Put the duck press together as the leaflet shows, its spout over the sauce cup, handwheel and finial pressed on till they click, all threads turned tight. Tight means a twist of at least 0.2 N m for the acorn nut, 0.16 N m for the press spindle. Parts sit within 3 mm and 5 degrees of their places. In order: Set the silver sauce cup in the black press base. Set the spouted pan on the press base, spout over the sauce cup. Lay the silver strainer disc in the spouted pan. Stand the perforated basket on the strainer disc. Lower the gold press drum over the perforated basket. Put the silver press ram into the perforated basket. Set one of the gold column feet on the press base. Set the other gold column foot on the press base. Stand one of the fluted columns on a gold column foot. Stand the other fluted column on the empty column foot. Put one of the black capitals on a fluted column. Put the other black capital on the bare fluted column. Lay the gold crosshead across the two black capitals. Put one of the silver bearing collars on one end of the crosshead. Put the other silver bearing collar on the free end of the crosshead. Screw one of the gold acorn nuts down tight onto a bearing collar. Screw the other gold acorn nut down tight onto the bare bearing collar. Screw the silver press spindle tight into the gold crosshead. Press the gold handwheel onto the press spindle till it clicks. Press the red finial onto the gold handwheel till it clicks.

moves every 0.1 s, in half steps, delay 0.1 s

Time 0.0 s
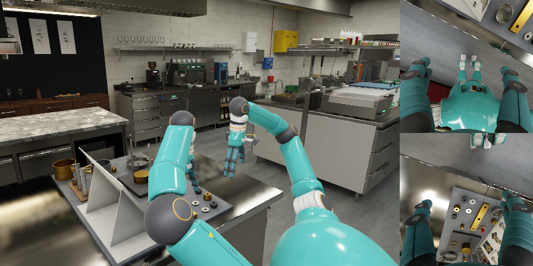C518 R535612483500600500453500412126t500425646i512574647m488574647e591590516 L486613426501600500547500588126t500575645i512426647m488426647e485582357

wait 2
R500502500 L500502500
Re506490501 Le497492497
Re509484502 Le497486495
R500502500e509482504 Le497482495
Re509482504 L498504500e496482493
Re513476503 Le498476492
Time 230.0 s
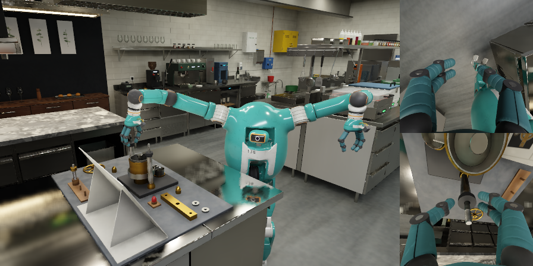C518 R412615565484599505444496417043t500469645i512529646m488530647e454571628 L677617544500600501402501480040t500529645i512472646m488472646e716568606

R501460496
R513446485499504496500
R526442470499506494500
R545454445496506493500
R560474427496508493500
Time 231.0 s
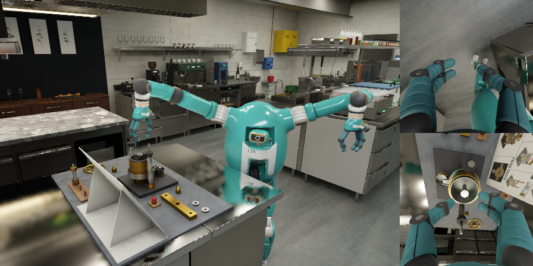C518 R436603537496600501436498423043t500469645i512529646m488530647e467564603 L677617544500600502402501480040t500529645i512472646m488472646e716567606

R567528425494506493500
R568534427494506493500
R566542430494508491500e528512453
R563548433494506491500
R561552435494506493500
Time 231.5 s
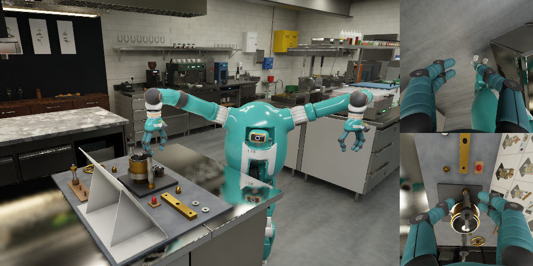C518 R453611519502600496431499428043t500469645i512529646m488530647e474568590 L677617544500600501402501480040t500529645i512472646m488472646e716567606

R560560437494506493500
R557566442492508494500
R552574449492508494500
R547578455494506493500
R541586462494506493500
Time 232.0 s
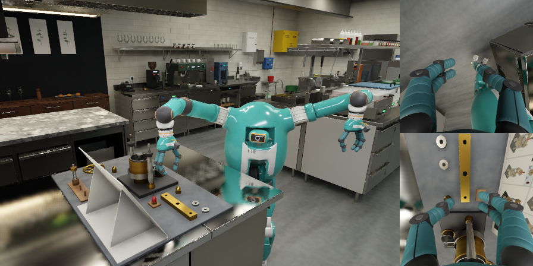C518 R468629503507599491426499432043t500469645i512529646m488530647e479577580 L677617544500600501402501480040t500529645i512472646m488472646e716567606

R534588470494506493500e503534487
R520580481495504495500
R508568492495502497500
R502550500
R498534500
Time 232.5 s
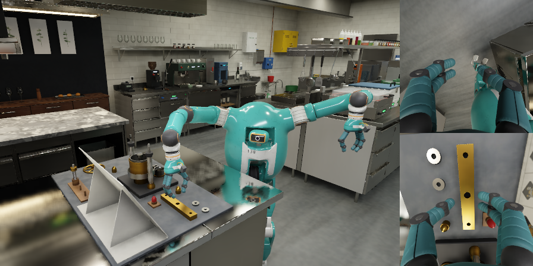C518 R475650497511599487424500435043t500469645i512529646m488530647e479586578 L677617544500600501402501480040t500529645i512472646m488472646e716567606

R498518500
hold
R500500500
hold
R500502500
R498510498
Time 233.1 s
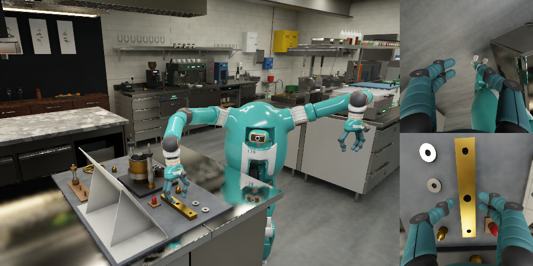C518 R475653497511598486424500435043t500469645i512529646m488530647e478587578 L677617544500600501402501480040t500529645i512472646m488472646e716567606

R496520499
R496528499
R498528498
R500522500
R502518500
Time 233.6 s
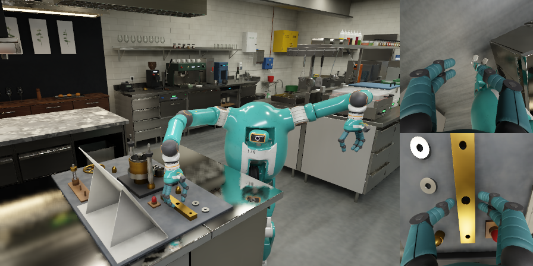C518 R474659497511598487424500435043t500469645i512529646m488530647e478591577 L677617544500600501402501480040t500529645i512472646m488472646e716567606

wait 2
R500500500
hold
Rt500504500i500496500m500495500
Rt500505500
Ri500496500m500495500
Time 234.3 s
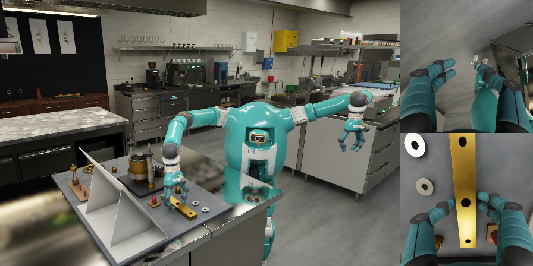C518 R474661497511598487424500435038t500472645i512527646m488527647e478591577 L677617544500600501402501480040t500529645i512472646m488472646e716567606

Rt500505500i500496500m500494500
Rt500499500i500496500m500494500
Rt500499500i500496500
Rt500507498i500496499m500495498
R500502500502500500500t500522493i500487496m500486495
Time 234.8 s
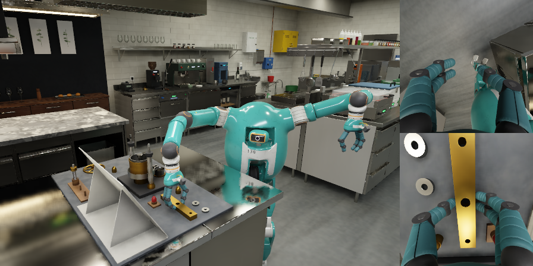C518 R474661497511598486424499435033t500473645i512523647m488523647e478591577 L677617544500600501402501480040t500529645i512472646m488472646e716567606

Rt500533485i500478491m500477490
R500500500t500535483i500475490m500474489
Rm500473489
Ri500475490
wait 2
R500486500
R500472500
R500446500
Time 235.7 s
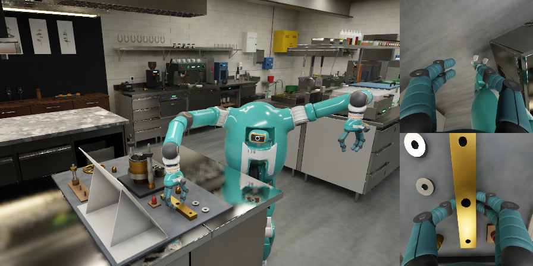C518 R474660497511599488424500435029t500476645i512523646m488523646e479591577 L677617543500600502402501480040t500529645i512472646m488472646e716568606

R502420502e504456507
R510400516
R515396529
R509396539
R502404545
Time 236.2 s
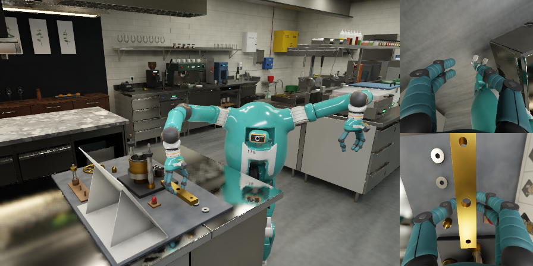C518 R476639501511599487424500435029t500476645i512523646m488523647e475577584 L677617544500600501402501480040t500529645i512472646m488472646e716567606

R494406548e478452548
R487408552e480454549
R477412554e480462549
R470416556e480472548
R461422556500498500500e480478548
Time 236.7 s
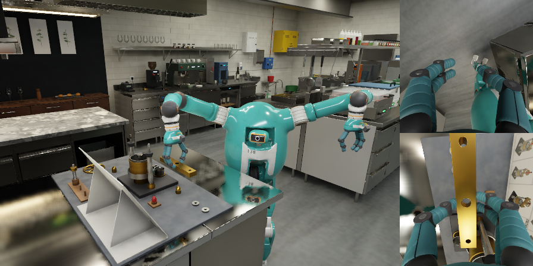C518 R472617515511599487424500435029t500476645i512523646m488523647e469566597 L677617544500600501402501480040t500529645i512472646m488472646e716567606

R453426556e483480545
R445432555e487484542
R441434556e488486538
R435446556e490492529
R428448553e494494526
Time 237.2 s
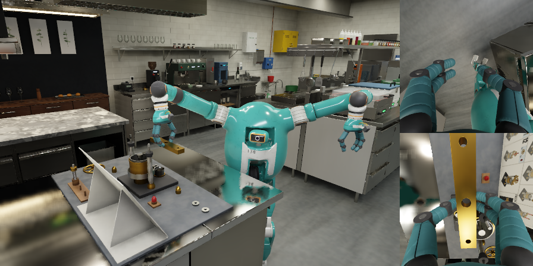C518 R457600530512598487425500434029t500476645i512523646m488523647e464563609 L677617544500600501402501480040t500529645i512472646m488472646e716567606

R424456552e496496517
R421466550e496502511
R419474549e500500500
R422484544e504500491
R433494538500500502500e504502491
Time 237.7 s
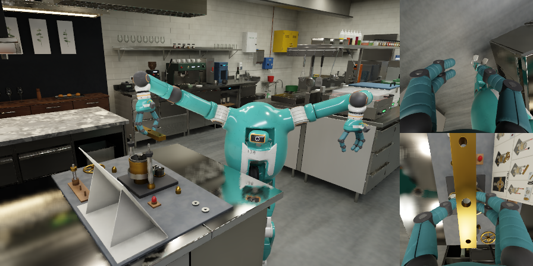C518 R433592545512598487425501434029t500476645i512523646m488523647e463563611 L677617544500600501402501480040t500529645i512472646m488472646e716568606

R447510528e501508487
R469516515e497510497
R487522507e493508506
R498508502
hold
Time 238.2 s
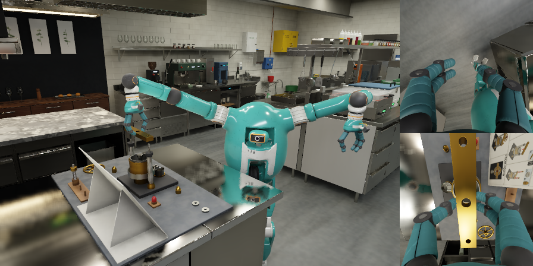C518 R425597548512599487425500434029t500476645i512523646m488523647e462565611 L677617544500600501402501480040t500529645i512472646m488472646e716567606

hold
hold
hold
R502492502
R505492503
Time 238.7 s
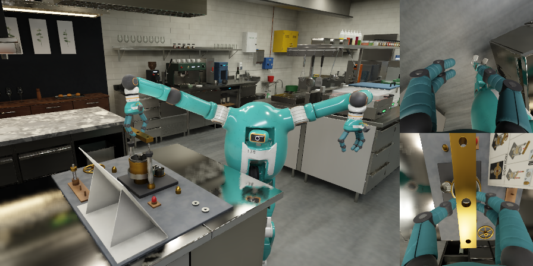C518 R425597548511599487425500434029t500476645i512523646m488523647e462565611 L677617544500600502402501480040t500529645i512472646m488472646e716567606

hold
hold
R502490502
Ri500474489
hold
R503494503498500500500
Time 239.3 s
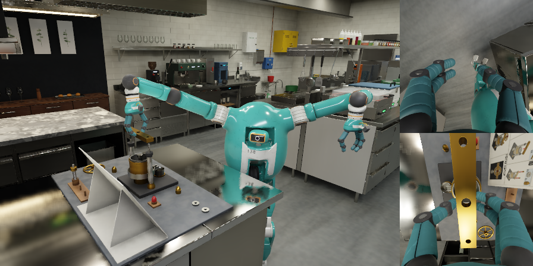C518 R425597548511599487425500434029t500476645i512523646m488523647e462565611 L677617544500600501402501480040t500529645i512472646m488472646e716567606

R505498505496500501500
R505502505
R505502503
R502504502
R502502500
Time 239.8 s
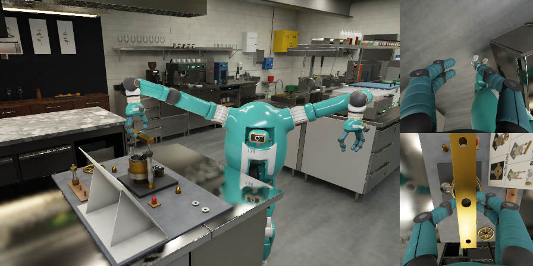C518 R426600549511598486425499434029t500476645i512523646m488523647e459566615 L677617544500600501402501480040t500529645i512472646m488472646e716567606

R502502502
R503500503
R503498503
R502494502
hold
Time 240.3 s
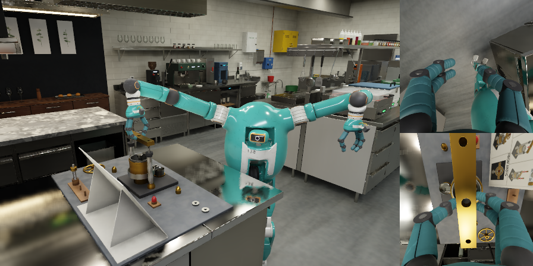C518 R426602549511598486425499434029t500476645i512523646m488523647e459567616 L677617544500600501402501480040t500529645i512472646m488472646e716567606

hold
R502498502
R500506500
R500508500500500502500
R500506502
hold
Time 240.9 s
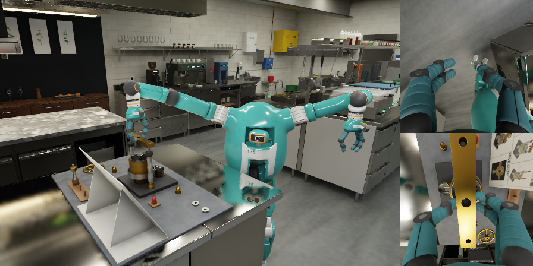C518 R426605549510598486425499434029t500476645i512523646m488523647e458568617 L677617544500600501402501480040t500529645i512472646m488472646e716567606

R500494502
R502492502
hold
hold
R502496502498500498500
R502502502
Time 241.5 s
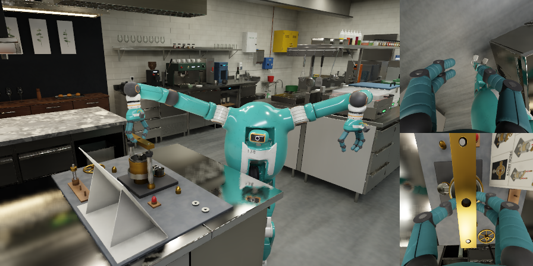C518 R426606549511598486425499434029t500476645i512523646m488523647e458569618 L677617544500600501402501480040t500529645i512472646m488472646e716567606

R500504502
R500506502
R500506502
R500506502t500532485i500473489
hold
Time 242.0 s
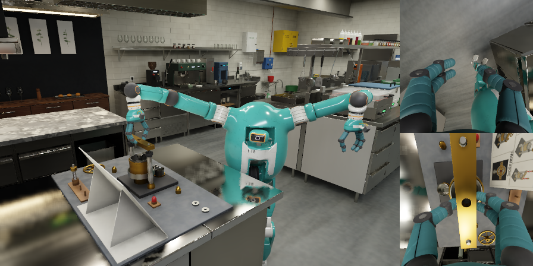C518 R426609549511598486425499434029t500477645i512523646m488523647e457569618 L677617544500600502402501480040t500529645i512472646m488472646e716567606

hold
R502492502
R502498500
R502504500
R502502502
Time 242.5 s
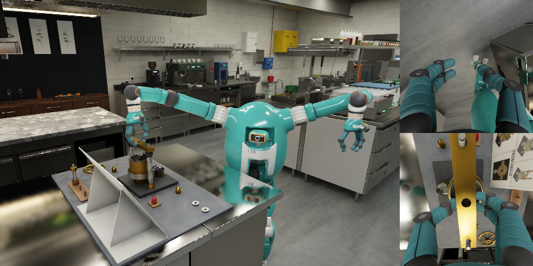C518 R426610549511598485425499434029t500476645i512523646m488523647e457570619 L677617544500600501402501480040t500529645i512472646m488472646e716567606

R500498502
hold
hold
R502498502t500527488i500478492m500477491
Rt500518494i500483495m500482495
Rt500499504i500503502m500503502
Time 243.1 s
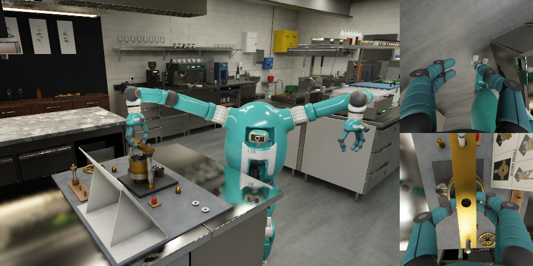C518 R426611549511598485425498434029t500476645i512523646m488523647e456570620 L677617544500600501402501480040t500529645i512472646m488472646e716567606

Rt500468506i500535504m500528504
Rt500454502i500541502m500546501
R500500500500500500500t500456497i500542498m500537500
R498502500i500525496m500524496
Rt500489496i500514496m500514496
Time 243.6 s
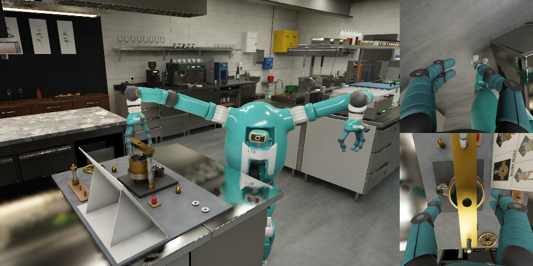C518 R426611549511598485425498434114t500432648i512565649m488563650e456570620 L677617544500600502402501480040t500529645i512472646m488472646e716567606

Rt500494498i500506498
hold
R500494500t500505499i500495499m500495499
R500476500t500512500i500488500m500489500
R507462494500496500500t500512500i500488500m500489500
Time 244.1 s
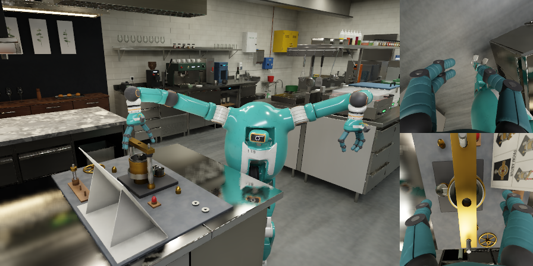C518 R426610549511598485425499434125t500428646i512570647m488570647e457570619 L677617544500600502402501480040t500529645i512472646m488472646e716567606

R530466479502488502500t500510500i500489500m500489500
R555482461505480503500t500508500i500489500m500490500
R571504451505472505500i500489500m500490500
R576522448505468505500t500505500i500489500m500490500e517488467
R578530446505468505500t500506500i500489498m500489500e520492463
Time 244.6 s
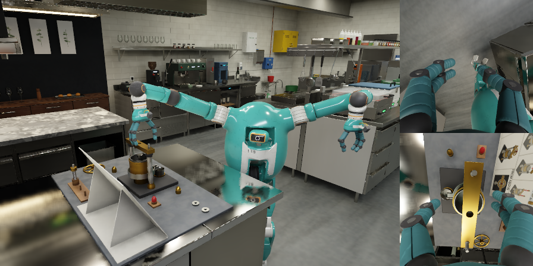C518 R438606540511599490437499422093t500442646i512552647m488553647e461567611 L677617544500600502402501480040t500529645i512472646m488472646e716567606

R578534448503470505500t500507499i500489493m500489496
R577542450503470505500t500508500i500488489m500489492
R577550452503472505500t500509499i500487486m500499500
R573550453503474505500t500509496i500489490
R572552453503474503500t500509492i500496494
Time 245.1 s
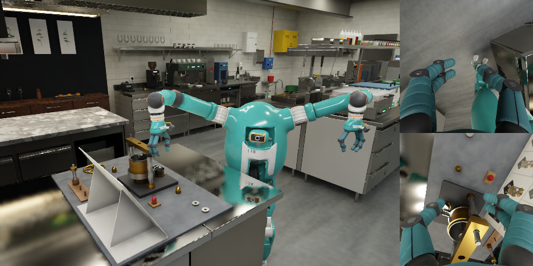C518 R461618525506600497463499407066t500455645i512531633m488546645e466568600 L677617544500600501402501480040t500529645i512472646m488472646e716567606

R570556454501476504500t500508490i500497498e527508455
R568560456501476504500t500512488m500498501
R566560456501478504500t500514496i500494498m500489500
R565566459501480504500t500498501i500499500m500495499
R563568459499482504500t500501497m500489487
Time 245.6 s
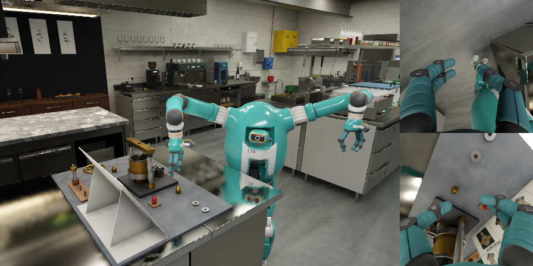C518 R477633514502600500482500402047t500470633i512527630m488543647e474573587 L677617544500600501402501480040t500529645i512472646m488472646e716567606

R561570462499484504500t500495497i500502501m500490484
R556574465500488502500t500499496m500490487e535528455
R548572469500494500500t500500498m500497494
R536566478m500497498
R521554485498500500500t500502499
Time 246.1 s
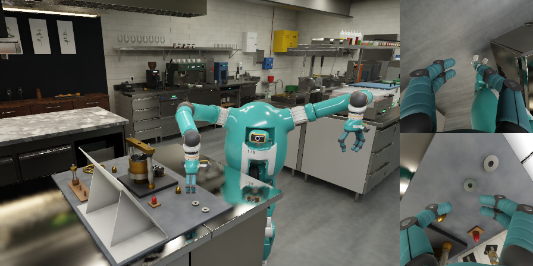C518 R492652504500600500493500400045t500467630i512528631m488531631e483582576 L677617544500600502402501480040t500529645i512472646m488472646e716568606

R507544496t500503500
R502532500t500506499i500495498m500494498
R500514500t500502500i500501500m500499500
R500504500i500501500
Rm500502501
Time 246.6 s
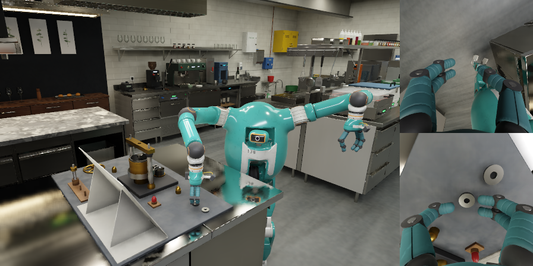C518 R494661503499600500493500400038t500471629i512527630m488527630e483586575 L677617544500600501402501480040t500529645i512472646m488472646e716568606

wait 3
R498500500
R498500498
hold
hold
R500508500
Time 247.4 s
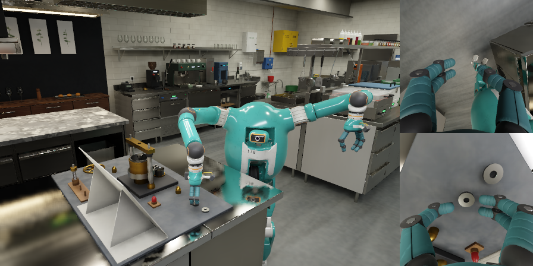C518 R494661503500600500493500400040t500471629i512528630m488528630e483586575 L677617544500600501402501480040t500529645i512472646m488472646e716568606

R500516500500498500500
R500520500
R500520498
R500518500
R500514500
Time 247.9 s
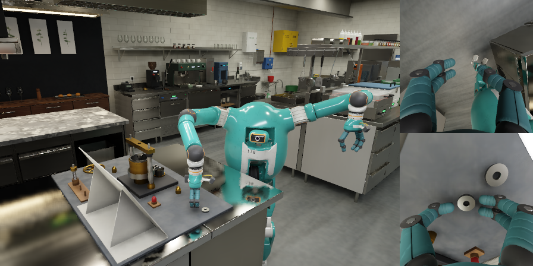C518 R493665503499600500494500400040t500471629i512528630m488528630e483588574 L677617544500600501402501480040t500529645i512472646m488472646e716568606

hold
hold
hold
Rt500506500i500496501m500496501
hold
Ri500495500m500495500
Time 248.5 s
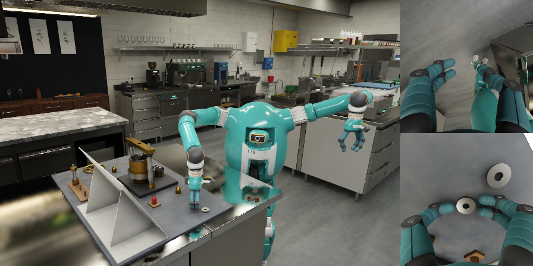C518 R493666502500600499494499400035t500474629i512526631m488526631e483589574 L677617544500600501402501480040t500529645i512472646m488472646e716568606

Rt500498500i500495500m500495500
Ri500495500m500495500
Ri500495500m500495500
Ri500495500m500495500
Ri500495500m500495500
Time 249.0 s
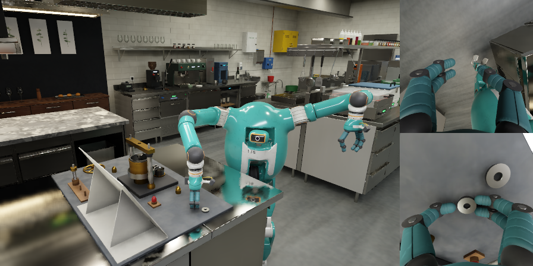C518 R493666503500600499494499400030t500473629i512520630m488520630e483589574 L677617544500600501402501480040t500529645i512472646m488472646e716568606

Ri500495500m500495500
Ri500495500m500495500
Ri500495500m500495500
Ri500495500m500495500
Rt500504500i500500499m500500499
Rt500507499i500499499m500499499
Rt500508498
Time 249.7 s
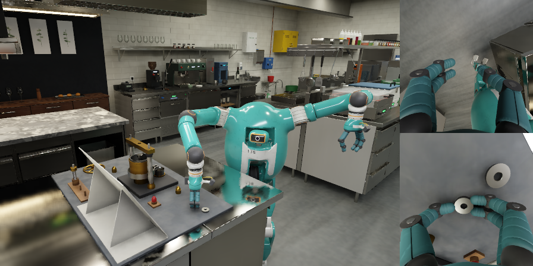C518 R493666503500600500494500400025t500473629i512515630m488515630e483589574 L677617544500600501402501480040t500529645i512472646m488472646e716568606

Ri500497498m500497498
Rt500507498i500495498m500495498
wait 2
R500490498
R498474500
R493452506e495468513
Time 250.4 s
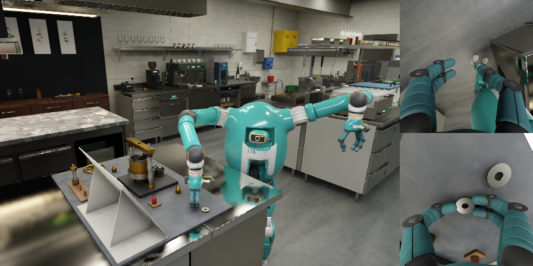C518 R493664503500600500494500400023t500476629i512516631m488516631e483588574 L677617544500600501402501480040t500529645i512472646m488472646e716568606

R487438515e488458521
R477424526
R467420534
R461416537
R458418540
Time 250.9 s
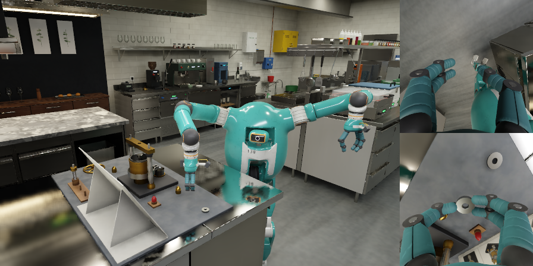C518 R486644510500600499494499400023t500476629i512516631m488516631e476576583 L677617544500600501402501480040t500529645i512472646m488472646e716567606

R454422543e472462547
R452424543e474464549
R449428546500504502500e474470549
R447430547500510502500
R445432547502512500500
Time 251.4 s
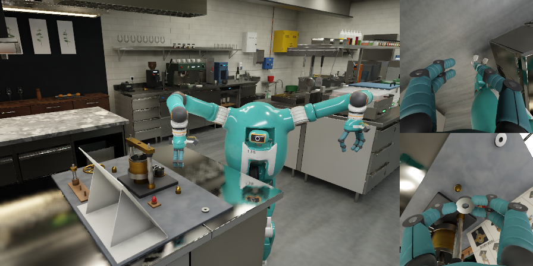C518 R473624523499600499490499400023t500476629i512517631m488516631e468567597 L677617544500600501402501480040t500529645i512472646m488472646e716568606

R443436548502512500500
R439438548500514500500
R435442549500518500500
R434446552502520500500
R432450552502520500500e489490535
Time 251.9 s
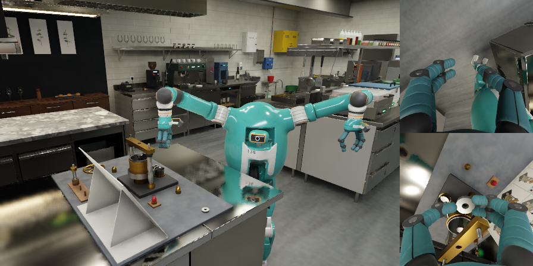C518 R456607536500600500476500403023t500476629i512516631m488516631e463565609 L677617544500600501402501480040t500529645i512472646m488472646e716568606

R429456551500520502500e491488533
R427460551500522502500
R424470552502524500500
R422474552502526500500
R420482553502528502500
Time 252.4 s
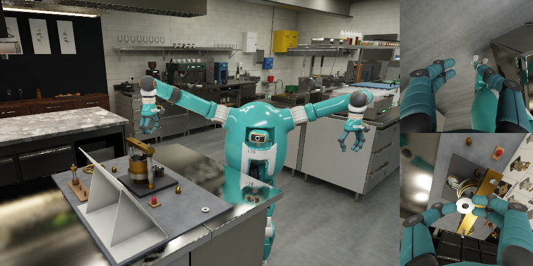C518 R436598551501600500455500411023t500476629i512516631m488516631e460564616 L677617544500600501402501480040t500529645i512472646m488472646e716567606

R419490551500530502500
R418502547500530500500
R422512544500532500500
R434522535500530502500
R448526526500526502500
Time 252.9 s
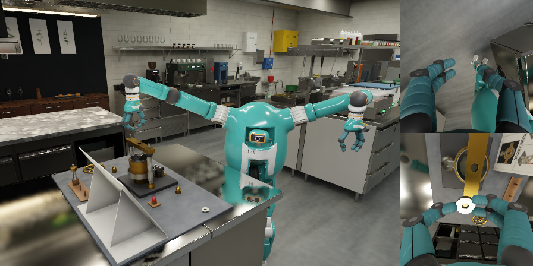C518 R415599563501600500432500427023t500476629i512516631m488516631e459567618 L677617544500600501402501480040t500529645i512472646m488472646e716567606

R469526515500518500500
R485524507500512500500
R495514503
hold
hold
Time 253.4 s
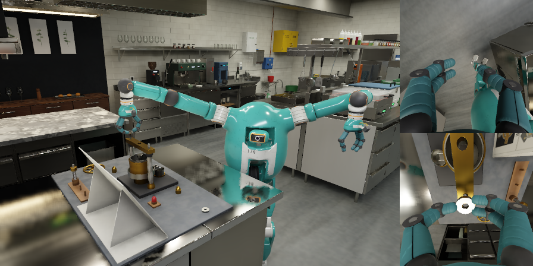C518 R411604565501600500425501434023t500476629i512516631m488516631e458569618 L677617544500600501402501480040t500529645i512472646m488472646e716567606

R502502500497500503500
R504504499493500504500
R504504499494500501500
R502504500
R500506498
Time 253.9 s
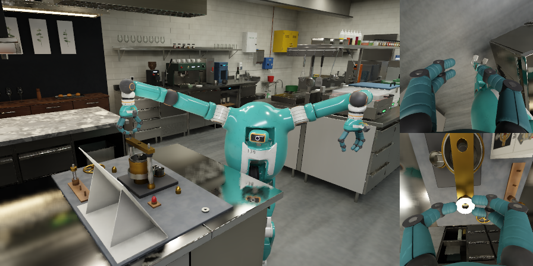C518 R411605565500600496425497434023t500476629i512516631m488516631e456569622 L677617544500600501402501480040t500529645i512472646m488472646e716567606

R500510500
R500510500
R500508502
R500506500
hold
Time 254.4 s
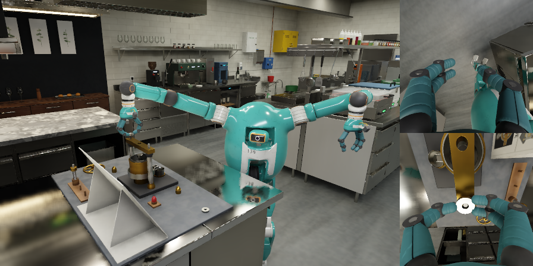C518 R411607565500600496425497434023t500476629i512516631m488516631e456570623 L677617544500600501402501480040t500529645i512472646m488472646e716567606

hold
hold
R502510500
R502520500
R500518500
R500512500
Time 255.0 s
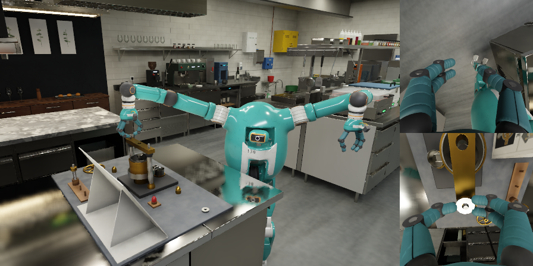C518 R411610565500600496425497434023t500476629i512516631m488516631e455571624 L677617544500600501402501480040t500529645i512472646m488472646e716567606

R500508500
R500506500
hold
hold
hold
